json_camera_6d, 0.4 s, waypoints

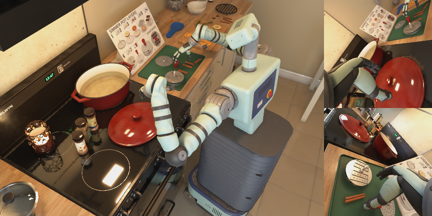R 119 -284 1665, -9 70 71, -95 16 -27, 72, tips 12 -3 105, 20 82 106, 5 82 105. L -65 -29 1274, -1 70 71, 54 60 -59, 62, tips 13 -2 104, 20 -77 106, 5 -76 105. Base. Camera 1996, 1 -70 -71
{"right": {"position": [0.119, -0.284, 1.665], "rotation": [0.303, 0.696, -0.651, -0.949, 0.158, -0.273], "gripper": 0.072, "thumb": [0.012, -0.003, 0.105], "index": [0.020, 0.082, 0.106], "middle": [0.005, 0.082, 0.105]}, "left": {"position": [-0.065, -0.029, 1.274], "rotation": [0.841, -0.382, 0.383, 0.541, 0.602, -0.587], "gripper": 0.062, "thumb": [0.013, -0.002, 0.104], "index": [0.020, -0.077, 0.106], "middle": [0.005, -0.076, 0.105]}, "base": [0.000, 0.000, 0.000]}

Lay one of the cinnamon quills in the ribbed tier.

{"right": {"position": [0.158, -0.311, 1.720], "rotation": [-0.270, 0.684, -0.678, -0.962, -0.217, 0.165], "gripper": 0.076, "thumb": [0.012, -0.005, 0.104], "index": [0.020, 0.084, 0.106], "middle": [0.005, 0.084, 0.105]}, "left": {"position": [-0.065, -0.028, 1.274], "rotation": [0.841, -0.383, 0.383, 0.541, 0.602, -0.587], "gripper": 0.062, "thumb": [0.013, -0.001, 0.105], "index": [0.020, -0.077, 0.106], "middle": [0.005, -0.077, 0.105]}, "base": [0.000, 0.000, 0.000]}
